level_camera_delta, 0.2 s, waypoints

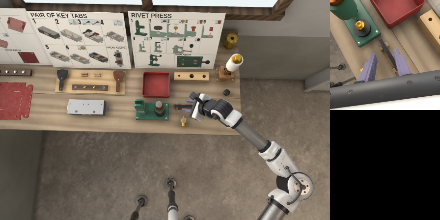R 96 960 198, -50 83 25, 37 -6 93, 36. Camera 1066, -1 98 18, 100 1 0

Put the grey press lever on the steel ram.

R519519513498473506500
